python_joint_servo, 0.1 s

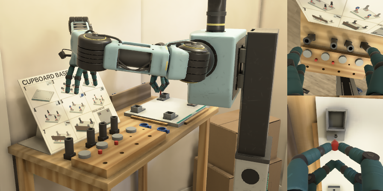R joints 79 82 -90 87 -90 79 13, 434 -508 51, -1 1 -100, -99 15 1, 8, tips 19 -12 130, 19 12 130, -19 5 130, -19 -5 130. L joints 97 31 -85 86 -84 99 -35, 514 122 208, 0 0 -100, 0 -100 0, 112, tips 19 66 131, 19 -66 131, -19 -66 131, -19 66 131. Torso joints 736. Base. Camera -163 1160 512, 37 -89 -27, -92 -38 0
right.servo_j([1.374, 1.439, -1.563, 1.518, -1.578, 1.386, 0.227])
right.gripper.move(0.008)
right.move_thumb(0.019, -0.012, 0.130)
right.move_index(0.019, 0.012, 0.130)
right.move_middle(-0.019, 0.005, 0.130)
right.move_ring(-0.019, -0.005, 0.130)
left.servo_j([1.698, 0.543, -1.479, 1.496, -1.474, 1.734, -0.606])
left.gripper.move(0.112)
left.move_thumb(0.019, 0.066, 0.131)
left.move_index(0.019, -0.066, 0.131)
left.move_middle(-0.019, -0.066, 0.131)
left.move_ring(-0.019, 0.066, 0.131)
torso.move(0.736)
base.move(0.000, 0.000, 0.000)

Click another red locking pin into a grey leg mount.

right.servo_j([1.377, 1.430, -1.625, 1.498, -1.582, 1.318, 0.249])
right.gripper.move(0.000)
right.move_thumb(0.019, 0.009, 0.118)
right.move_index(0.019, -0.022, 0.108)
right.move_middle(-0.019, -0.026, 0.107)
right.move_ring(-0.019, 0.025, 0.107)
left.servo_j([1.697, 0.544, -1.480, 1.496, -1.474, 1.734, -0.605])
